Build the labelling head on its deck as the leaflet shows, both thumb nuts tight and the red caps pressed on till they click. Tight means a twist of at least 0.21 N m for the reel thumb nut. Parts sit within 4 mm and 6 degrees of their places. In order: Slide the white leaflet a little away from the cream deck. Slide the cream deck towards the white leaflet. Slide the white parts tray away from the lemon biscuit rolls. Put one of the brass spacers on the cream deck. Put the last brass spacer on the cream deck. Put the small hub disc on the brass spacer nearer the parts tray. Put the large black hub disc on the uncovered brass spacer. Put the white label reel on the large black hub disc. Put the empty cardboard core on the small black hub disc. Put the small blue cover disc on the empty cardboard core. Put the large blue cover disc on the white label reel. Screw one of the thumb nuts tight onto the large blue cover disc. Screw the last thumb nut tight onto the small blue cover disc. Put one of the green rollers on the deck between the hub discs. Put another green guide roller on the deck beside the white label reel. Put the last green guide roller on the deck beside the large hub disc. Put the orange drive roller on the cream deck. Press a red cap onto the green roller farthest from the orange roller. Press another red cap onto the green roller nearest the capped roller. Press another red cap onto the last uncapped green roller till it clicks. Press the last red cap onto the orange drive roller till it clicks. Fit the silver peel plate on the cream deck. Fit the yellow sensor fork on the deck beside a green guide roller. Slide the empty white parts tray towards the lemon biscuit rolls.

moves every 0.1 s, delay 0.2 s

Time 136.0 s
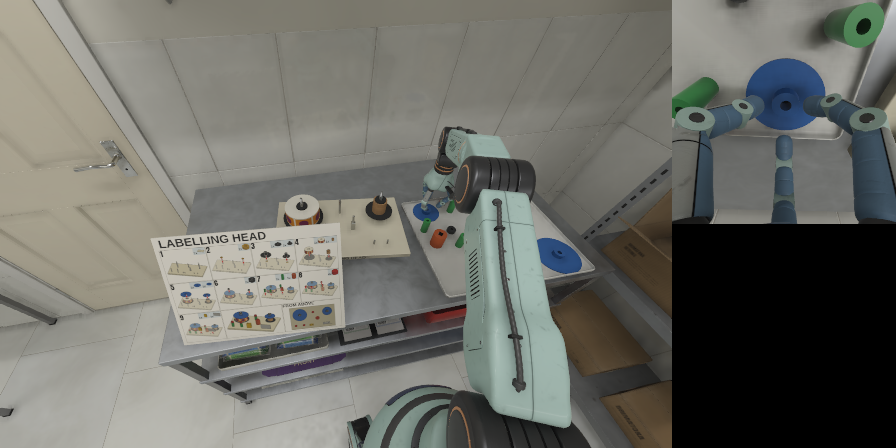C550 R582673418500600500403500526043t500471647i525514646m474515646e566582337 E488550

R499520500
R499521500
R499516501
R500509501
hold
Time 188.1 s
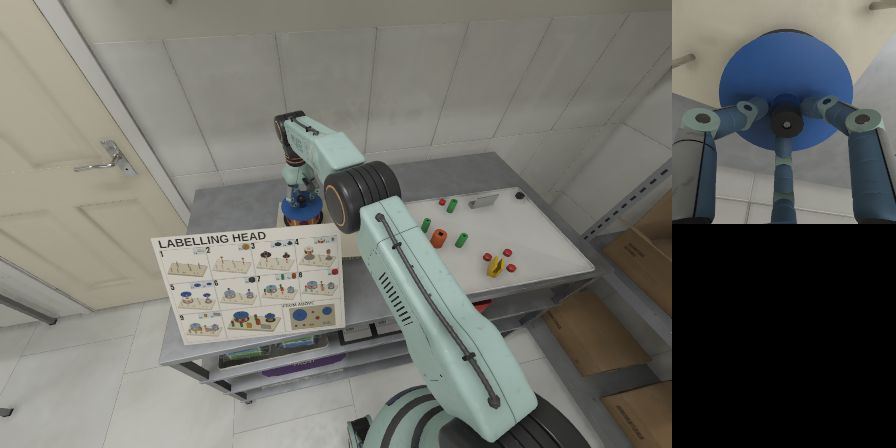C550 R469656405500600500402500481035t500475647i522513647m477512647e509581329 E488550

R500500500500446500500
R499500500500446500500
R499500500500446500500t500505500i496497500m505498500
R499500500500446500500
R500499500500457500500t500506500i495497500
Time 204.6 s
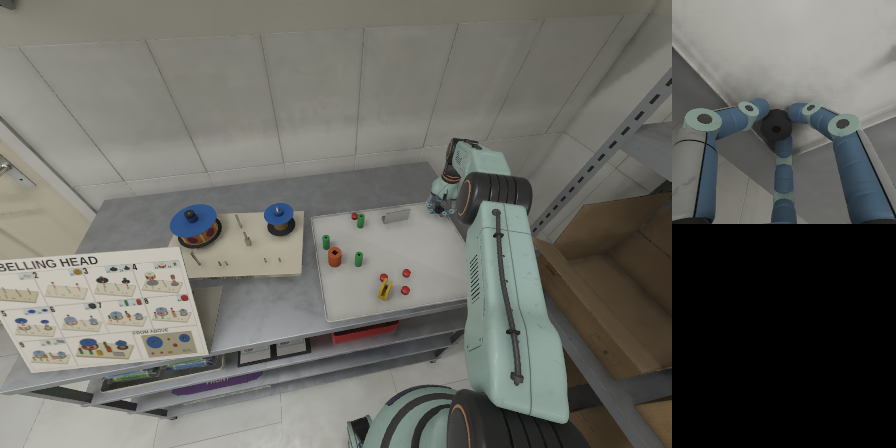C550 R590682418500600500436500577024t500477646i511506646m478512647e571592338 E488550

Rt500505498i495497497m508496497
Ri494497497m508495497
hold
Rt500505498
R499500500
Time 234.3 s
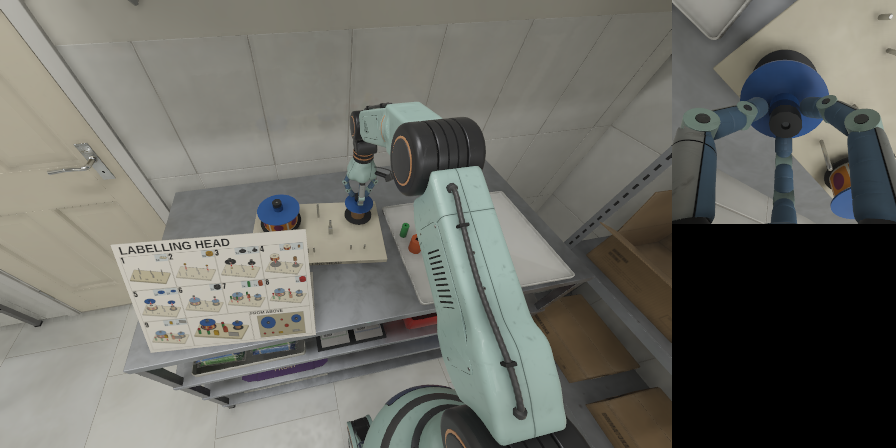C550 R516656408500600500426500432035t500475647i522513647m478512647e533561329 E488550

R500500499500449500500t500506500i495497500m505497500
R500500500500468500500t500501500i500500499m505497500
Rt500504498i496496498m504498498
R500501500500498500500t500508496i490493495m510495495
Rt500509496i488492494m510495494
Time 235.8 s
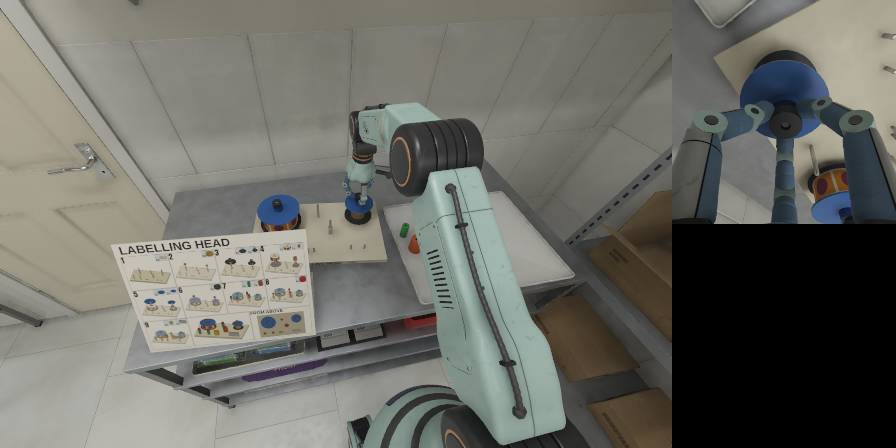C550 R516656408500600499412500453023t500481646i518510647m484510646e533562329 E488550

R501500500501555500500
R501499500501555500500
R501499500500555500500
R501500500500555500500
R501500500500555500500
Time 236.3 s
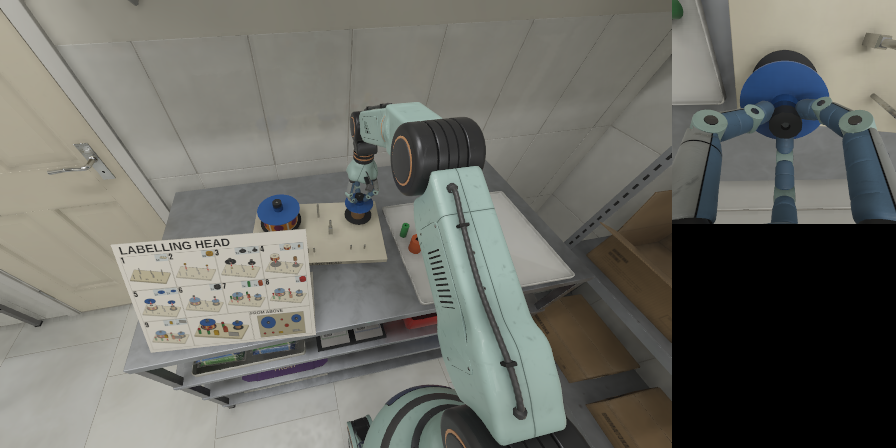C550 R517656408500600500415500553023t500481646i518510647m484510646e534561329 E488550

R501499500500555500500
R501499500501555500500i475489486m519485487
R500500500501555500500
R500499500500555500500
R501499500500555500500
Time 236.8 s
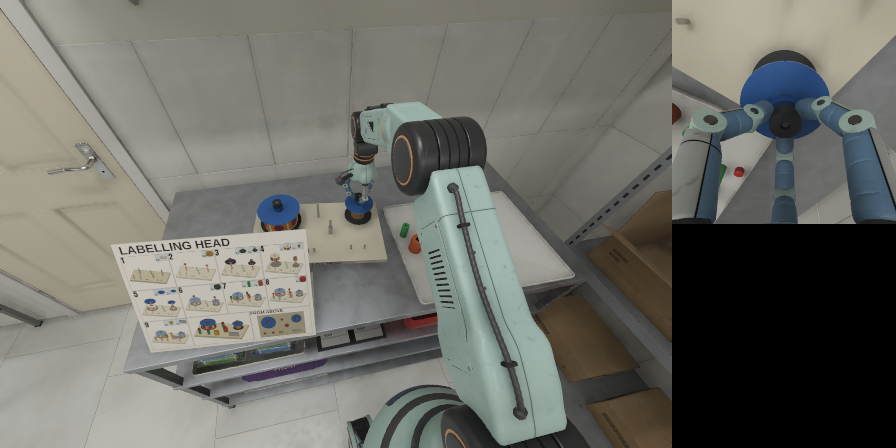C550 R517656407500600500503500600023t500481646i518510647m484509646e534560328 E488550

R500500500500555500500
R500499500500555500500
R500499500500555500500
R500500500501555500500
R500499500501555499500
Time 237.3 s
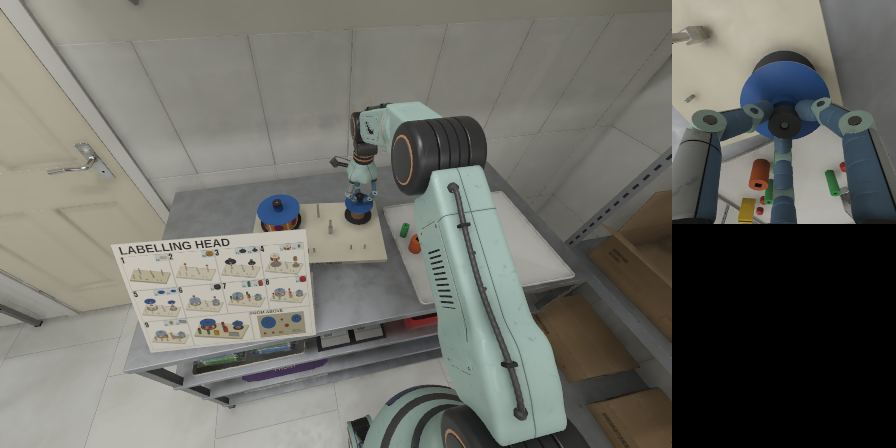C550 R517656407500600500588500548023t500480646i517510646m483509646e533561328 E488550

R500499500500556500500
R500500500500555500500i477488486m521488487
R500499500500555500500t500514494i483490491m516491491
R500499500500555500500t500505498i494497497m506497497
R500500500500547500500t500499500i501501500m499500500
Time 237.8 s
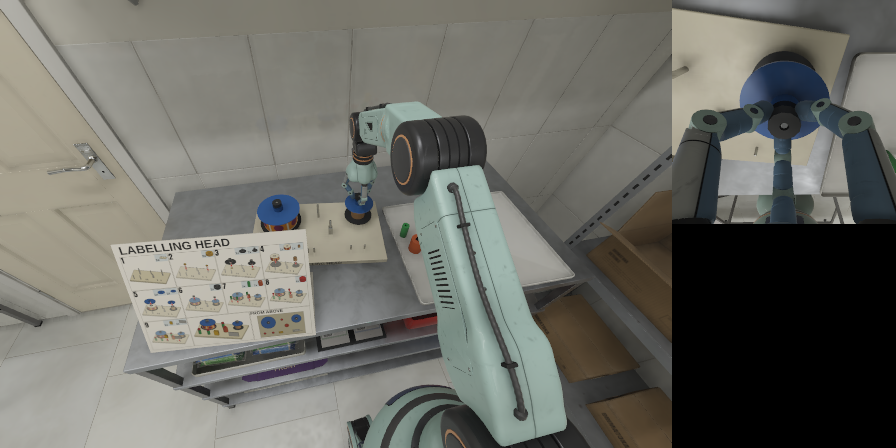C550 R516656407500600500586500449023t500480646i517511646m483509646e533561328 E488550

R500500500500509500500t500497500i502502500m497501500
R500500500500469500500t500496500i503502500m496501500
R500500500500451500500
R500500499500447500500i502501500
R501500499500446500500t500499500m499502500
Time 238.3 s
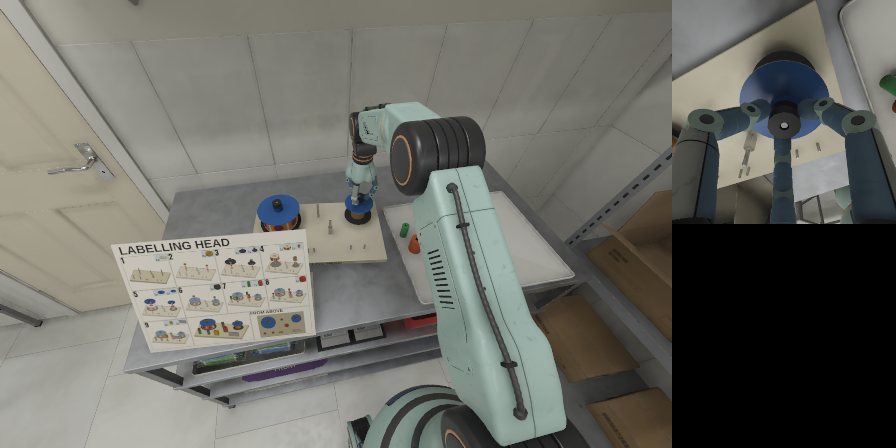C550 R516656407500600500576500435031t500476647i520512647m479510646e533561328 E488550

R501500500500446500500t500499500i501500500
R501500500500447500500
R501500500500447500500
R501500500500446500500m500501500
R500500500500446500500
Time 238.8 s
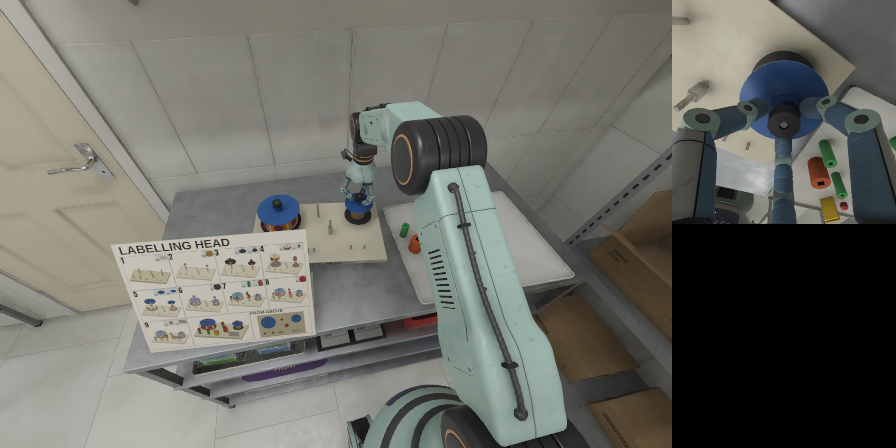C550 R517656407500600501595500530034t500475647i522513647m478512646e533560328 E488550

R500500500500447500500
R500500501500447499500
R501500501500447499500
R500500500499446500500
R500500500499447500500
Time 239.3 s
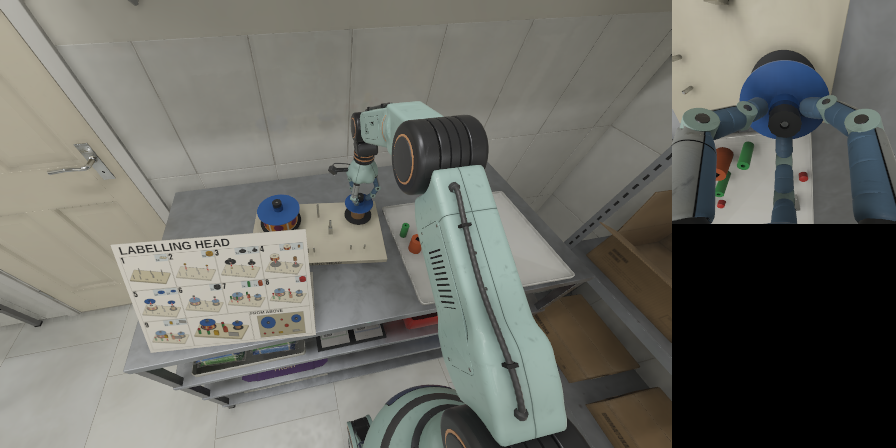C550 R517656407500600501525499597035t500475647i522513647m478513646e534560328 E488550

R500500501500447500500
R500500501500446500500
R500500501500446500500
R499500501500446500500
R499500501500446500500
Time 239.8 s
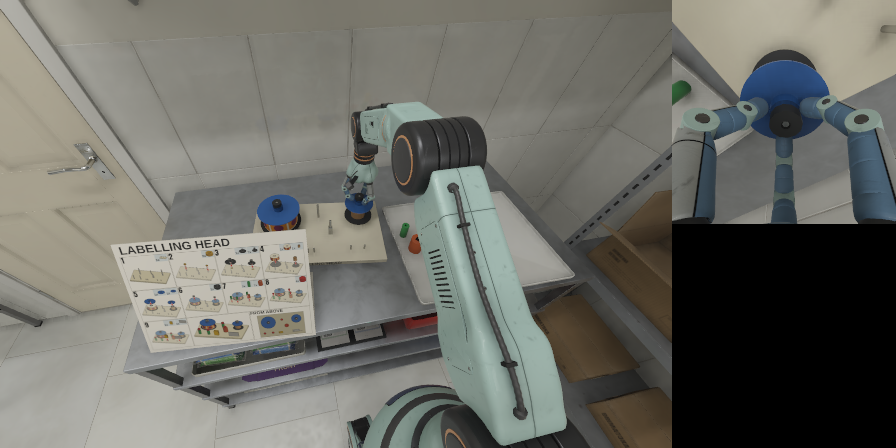C550 R517656408500600500431500573035t500475647i522513647m478513646e534561329 E488550

R499500500500447500500
R500500500500447500500
R500500500500447499500
R499500500500447499500
R499500500500447500500
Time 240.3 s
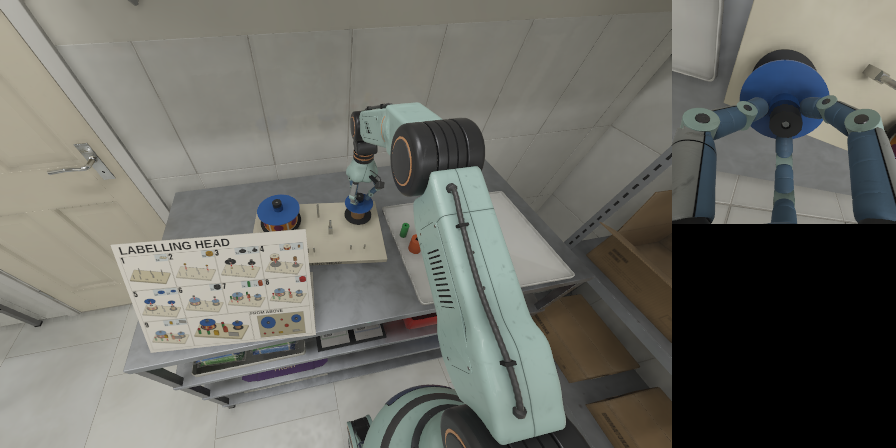C550 R517656408500600500402500480035t500475647i522513647m478513646e533562329 E488550

R499500499500447500500t500505500i495497500m504498500
R500500499500446500500
R500500499500450500500t500505500i495497500m504498500
R500500500500469500500t500505500i500499499m504497500
Rt500504498i495496497m504498498
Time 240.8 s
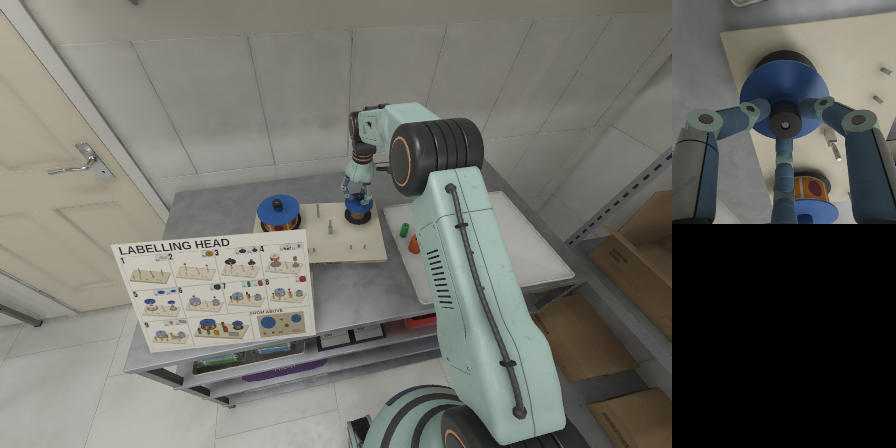C550 R516656408500600500465500406028t500478647i519512647m481511647e533561329 E488550

Rt500510496i486491493m512493494
R500500500500500500500t500512494i482489491m516491491
hold
R499499500500504500500
R500499501500522500500
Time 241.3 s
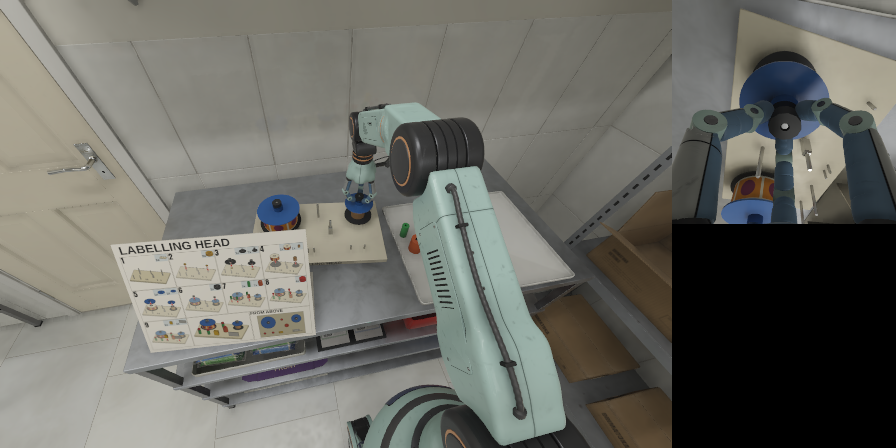C550 R516656408500600500482500402024t500481646i517511646m483510646e533561329 E488550

R500499501500542500500
R500499501500551500500t500513494i481490490m517490491
R500499501500553500500t500515493i478489488m519489489
R500499501501554500500t500517491i476488486m520487487
R501499501501553500500
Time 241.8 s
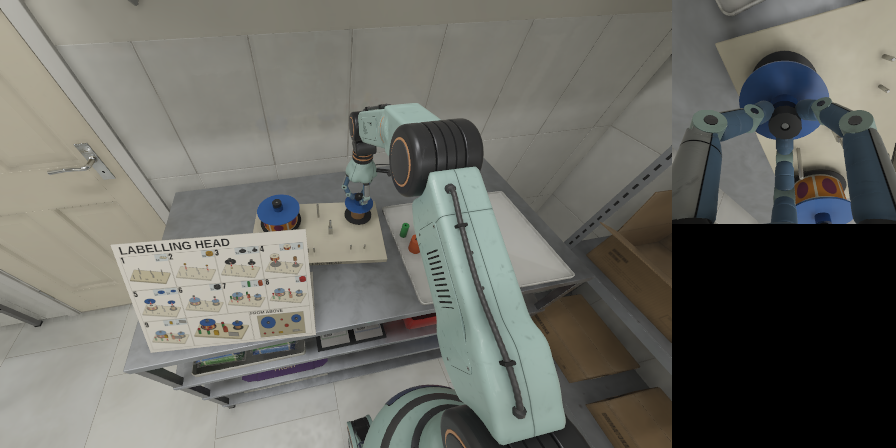C550 R516656408500600499422500438024t500481646i518510646m483510646e533562329 E488550

R501499501500553500500m520488488
R501499501500553500500t500516492
R501499501501553500500
R501499501501554500500
R501499501500553500500
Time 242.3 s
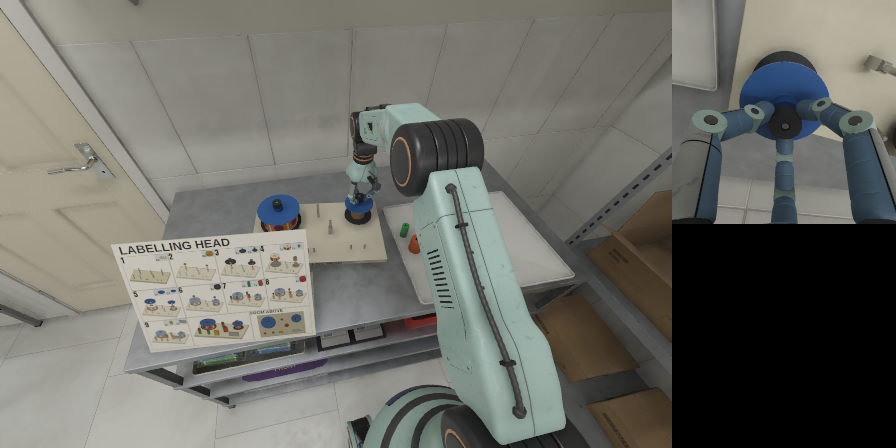C550 R517656408500600500405500532023t500481646i518511646m484510646e533561329 E488550

R501499501500553500500
R501499501501553500500
R501499500501551500500
R501499500500543500500
R501499501500533500500
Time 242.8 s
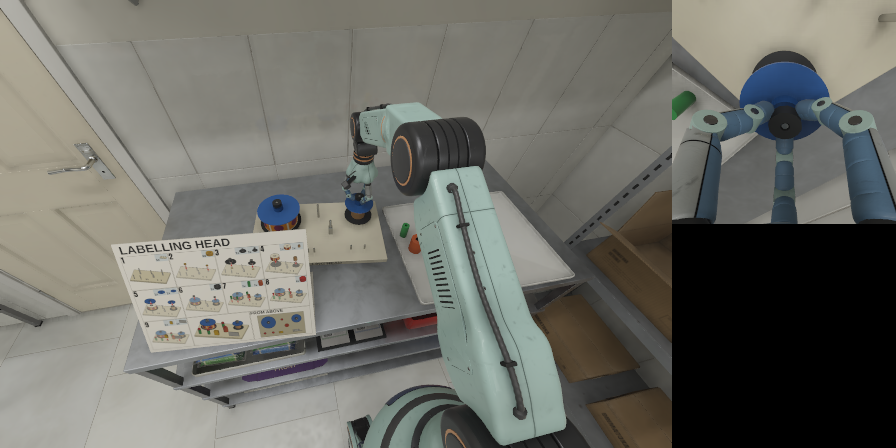C550 R517657407500600500474500597023t500481646i518510646m484510646e534561329 E488550

R501499501501528500500
R501499500501527500500
R501499500500528500500
R501499500500528500500
R501499500500528500500i475489486
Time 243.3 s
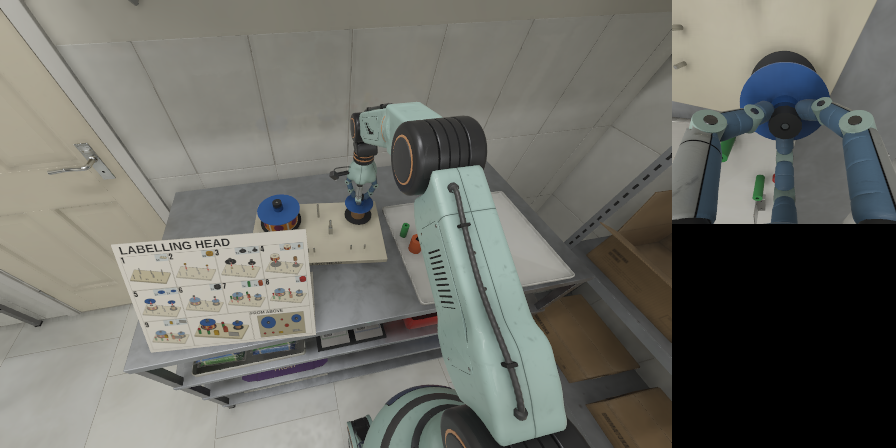C550 R517657407500600500529500596023t500481646i518510646m484510646e534561328 E488550

R501499500500528500500
R501499500500527500500
R501499500500527500500
R501499500500528500500i475491487m519486488
R501499500500528500500
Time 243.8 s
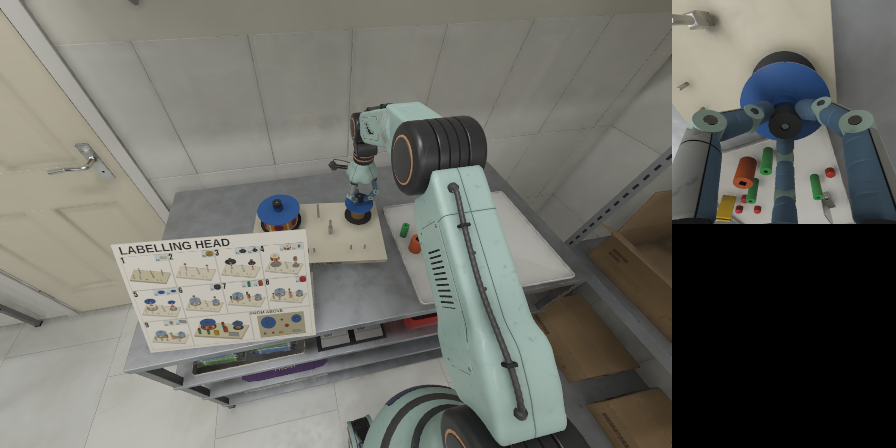C550 R517657407499600500572500569023t500481646i518510646m484511646e534560328 E488550

R501499500500528499500
R501499500500526499500
R501499500500520500500i473493486m517485488
R501499500500514500500
R501499500500511500500
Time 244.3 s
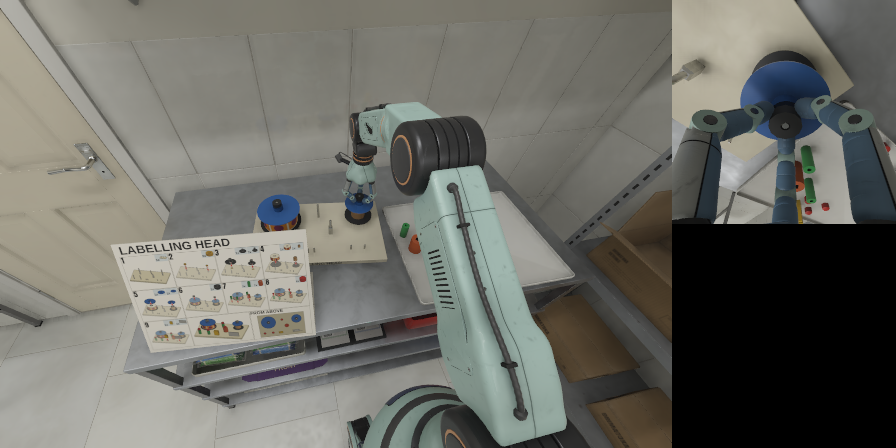C550 R516657407500600500596500529024t500481646i519509647m485512646e533560328 E488550

R501499500500510500500
R500500500500499500500t501517492i472495486m516483488
hold
hold
hold
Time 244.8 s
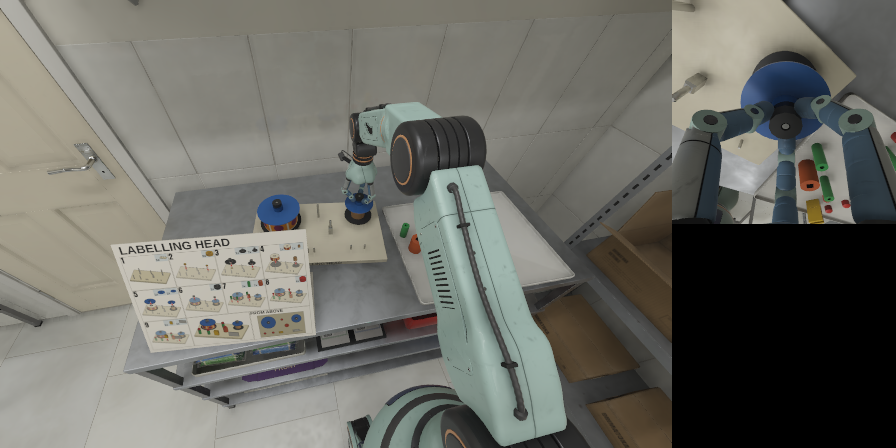C550 R516657407500600500597500523024t500481646i519509647m485512646e533560328 E488550

Rt501516492i471496486m516482488
Rt501514493i475496488m515485490
Rt500506497i490498496m506493496
Rt500499500i501500500m500501500
Rt500497500i502501500m498501500
Rt500496500i503503500m496502500
Rt500494500i503504500m494502500
Ri503504499m494501500
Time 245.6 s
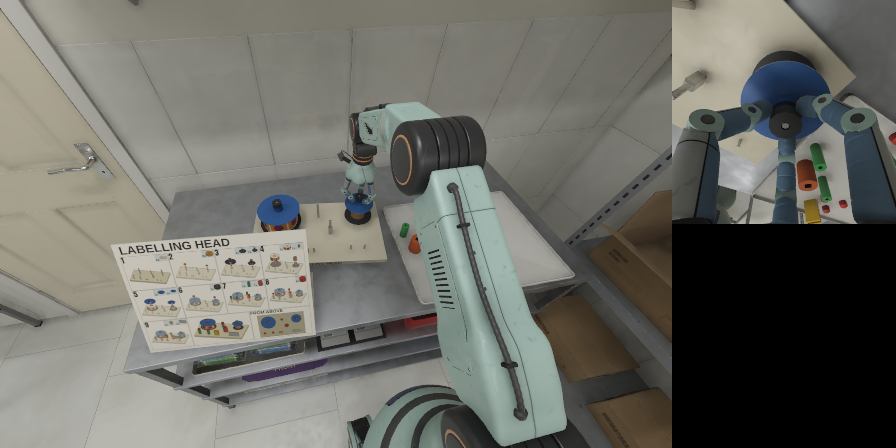C550 R516657407500600500597500523030t500478646i522510647m482513646e533560328 E488550

Ri501502500m496500501
hold
hold
R502487500
R506475500i499500499m501499499
R521472502500501500500t500504499i494497498m506496498
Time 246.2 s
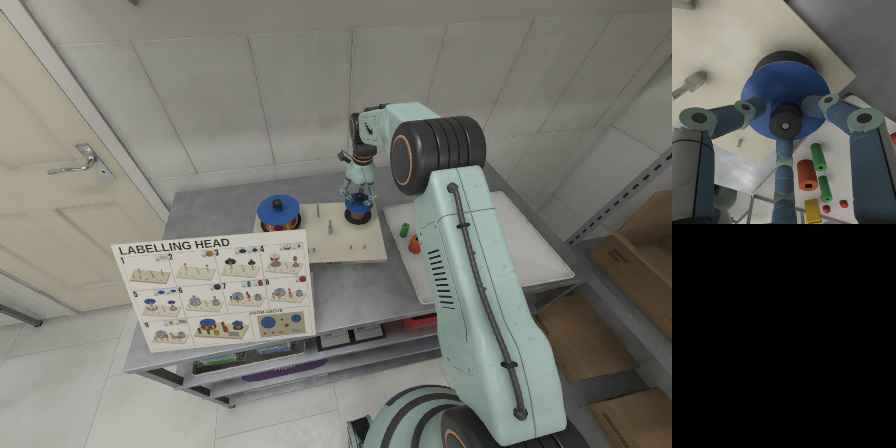C550 R516656407500600500597500523039t500473646i524513647m476514647e533560328 E488550

R537479504500502500500t500499500i499500500m501499500
R549493505500502500500t500505499i493496498m506496498
R555507505499503500500t500499501i501501501m499500501
R558515506499503500500t500504499i495497498m505497498
R558516506500502500500t500499501i503502501m497502501
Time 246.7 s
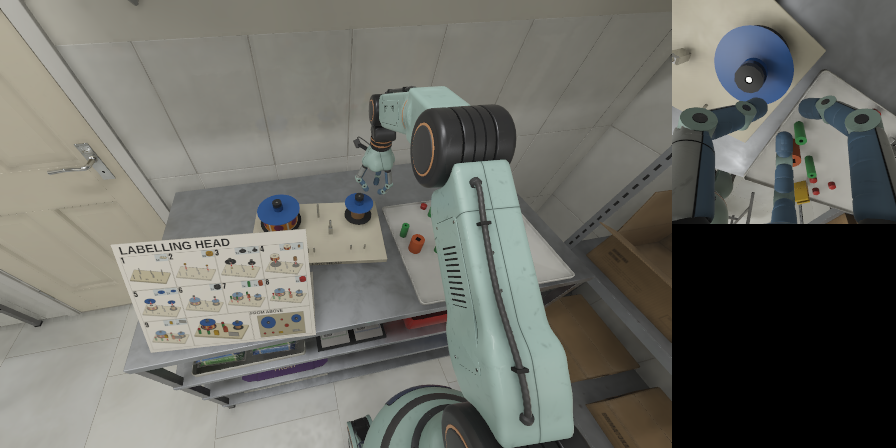C550 R534647409500600500598500520030t500476646i519511645m481511645e544556327 E488550

R558516506500502499500
R556516505500503499500t500498501
R554516505
R549515505501502500500
R541516504500502500500
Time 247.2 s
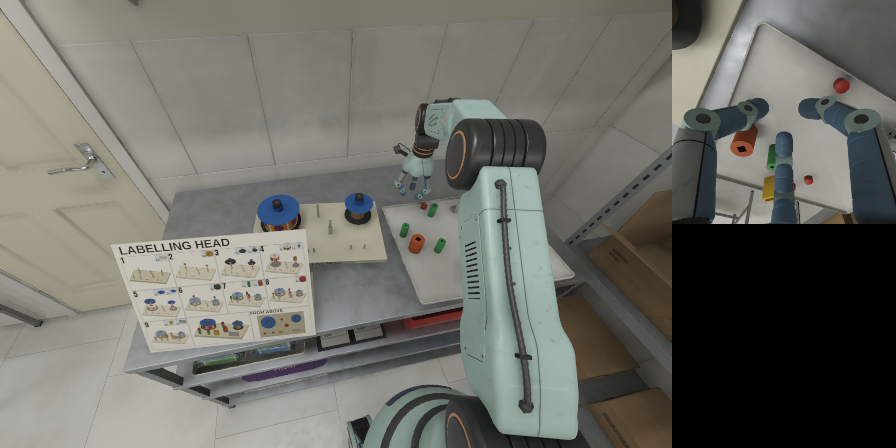C550 R565655412500600499599500515034t500475647i521512646m479513646e559565332 E488550

R532516503500502499500
R522517502
R512515501
R505509501
hold
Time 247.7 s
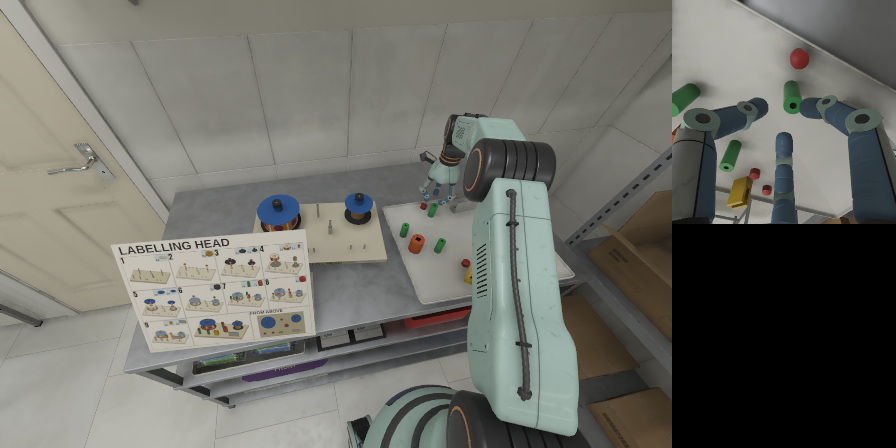C550 R583664414500600499599500512034t500475647i522512646m478513646e567574334 E488550

hold
R500500500
R500502500
R502508500
R503515501
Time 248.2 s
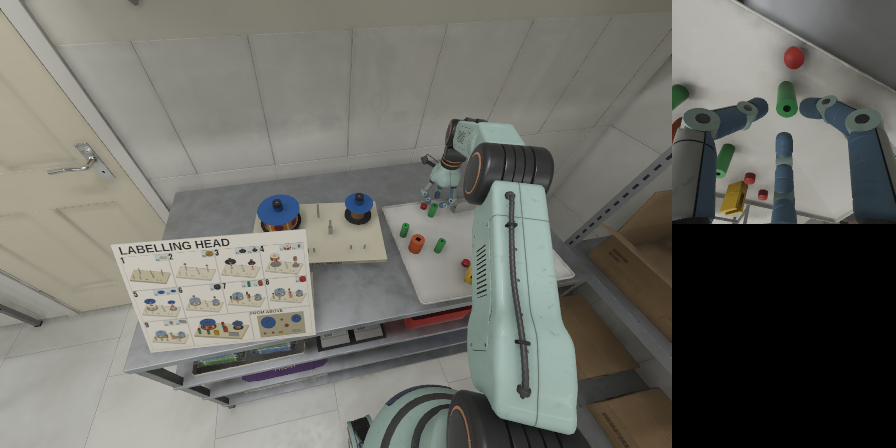C550 R584666415500600500599500512034t500475647i522512646m478513646e567574334 E488550

R502519501
R500519501
R500516500
R500512500
R500507500
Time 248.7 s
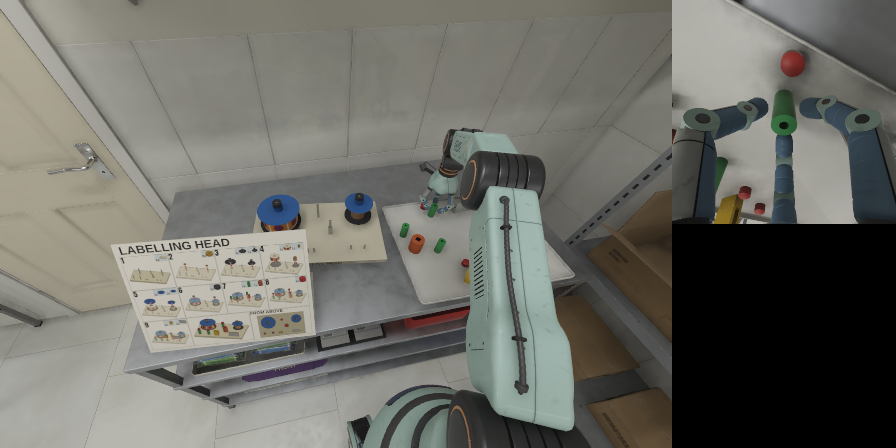C550 R585676415500600500599500512034t500475647i522512646m478513646e568580336 E488550

hold
hold
Rt500505500i497498500m503498500
hold
Rt500505500i496498500m504498500
Rt500505500i496498500m504498500
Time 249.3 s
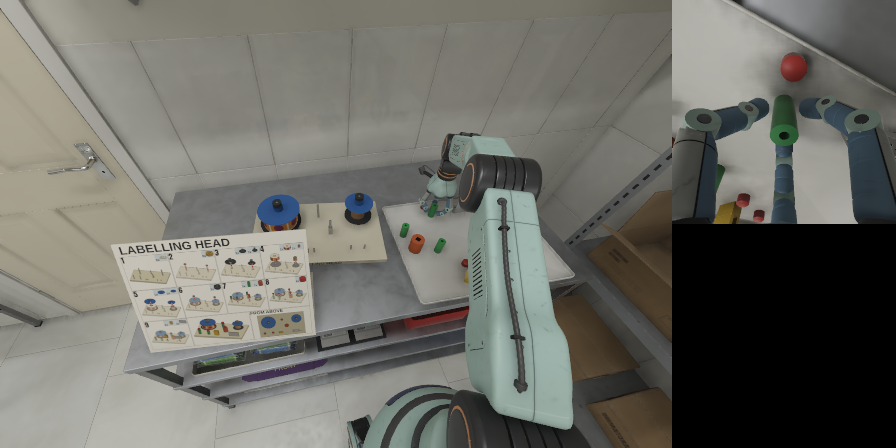C550 R585677415500600500599500512028t500479647i519511646m481511646e568581336 E488550

Rt500505500i496498500m504498500
Rt500505500i496498500m504498500
Rt500501500i496498500m499500500
Rt500503499i498498499m503498499
Rt500506497i494496496m507495496
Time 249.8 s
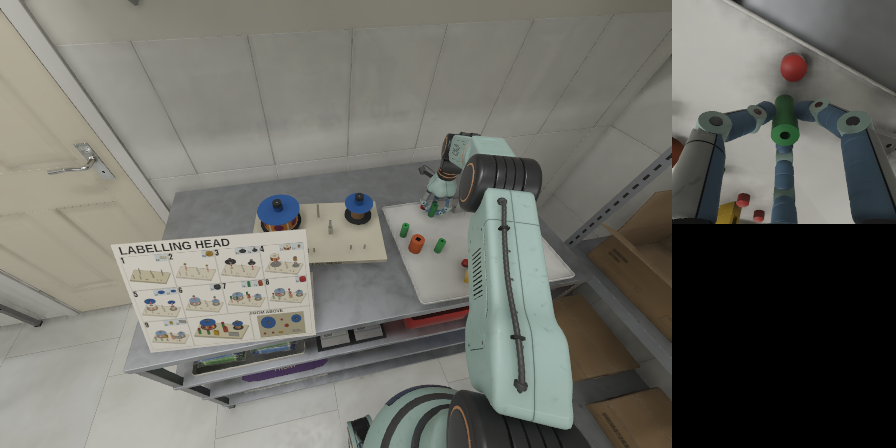C550 R585677415500600500599500512021t500483647i516510647m483510647e568581336 E488550

hold
hold
hold
R500487500i495497498
R500472500m506496497
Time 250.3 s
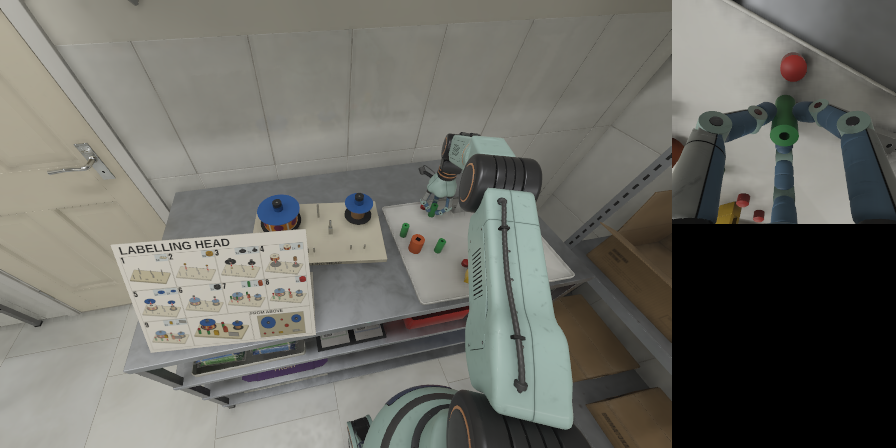C550 R585677415500600500599500512019t500484647i515509646m484510646e568581336 E488550

R499457499
R495450499
R483449499500502500500
R469454498500503500500t500507497i493496497m508496497
R454467497499505500500i492495496m508495496
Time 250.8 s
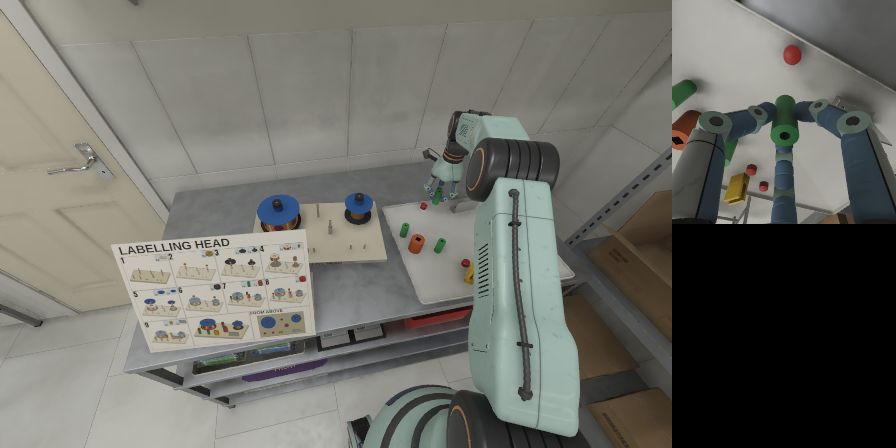C550 R581655415500600500599500511019t500484647i515509646m484510646e565568332 E488550

R445481496499507500500
R440490496500507500500m509494496
R439493496500507501500
R439493496500507501500
R439494496499507500500
